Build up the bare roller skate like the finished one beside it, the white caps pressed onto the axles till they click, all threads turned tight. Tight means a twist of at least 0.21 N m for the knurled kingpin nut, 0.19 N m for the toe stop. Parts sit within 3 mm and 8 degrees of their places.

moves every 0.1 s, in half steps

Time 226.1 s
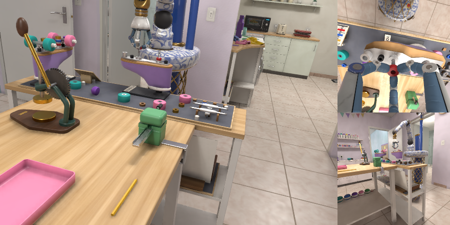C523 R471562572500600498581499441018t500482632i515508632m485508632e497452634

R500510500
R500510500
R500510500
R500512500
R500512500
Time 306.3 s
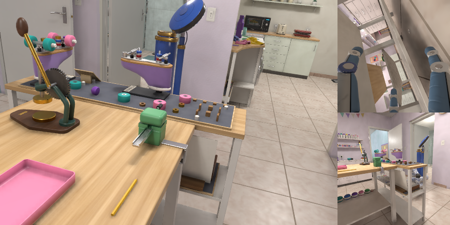C523 R479779609417509445547566441142t500418647i571541647m429541647e539692654

R401510516527512521500
R403510522528512519500
R405514527529510517500
R406516533532510517500
R409518536533512515500
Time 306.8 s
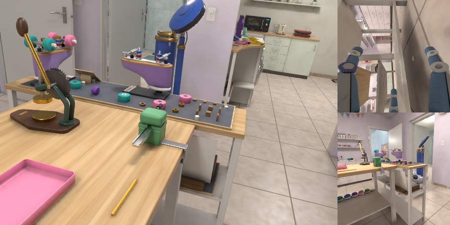C523 R452783617411508456528588460142t500418647i571541647m429541647e528698649

R413520542532512512500
R417520547532510512500
R421522552533510510500e455524488
R427524554534510509500
R437520551530508507500
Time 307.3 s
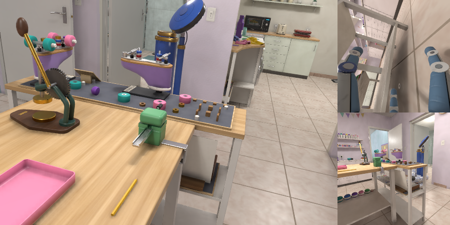C523 R430789631406511468515598488142t500418647i571541647m429541647e516705646

R450516544524508506500
R466512530516506504500
R478508520511504501500
R489504512
R495502506503502499500
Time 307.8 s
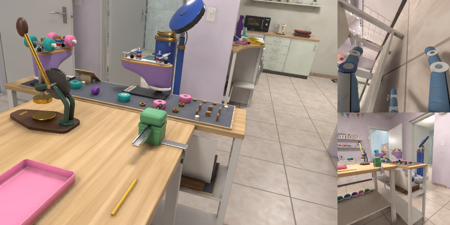C523 R422791638405512473513599499142t500418647i571541647m429541647e512709645

R496502503
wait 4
Rt500498499i501501499m499501499
Rt500491495i507504495m493504495
Rt500482488i516509489m484509489
Rt500477483i521512484m479512484
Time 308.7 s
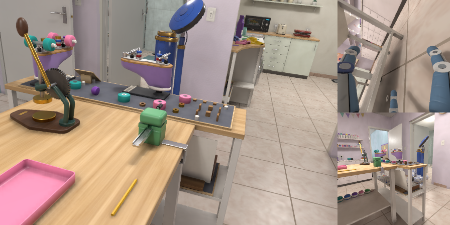C523 R422792638404512473513599500142t500410642i577544643m423544643e511709645

Rt500481484i519511485m481511485
Rt500489490
hold
hold
hold
Ri490494509
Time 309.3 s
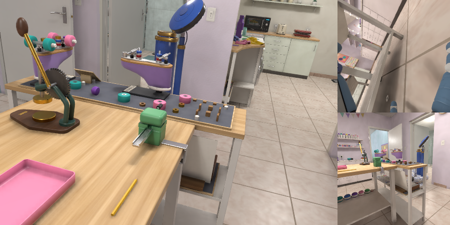C523 R422792638404512473513599500142t500391627i596555628m404555628e511709645

Ri488493510
Ri488493510
Ri487493509
Ri487493508
Ri487492507
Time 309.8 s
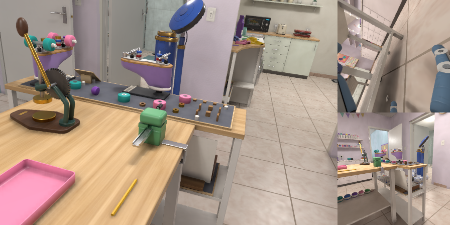C523 R422792638404512473513599500142t500391627i579546642m404555628e511709645

Ri487492506
Ri486492506
Ri486492505
Ri488493503
Ri491495502
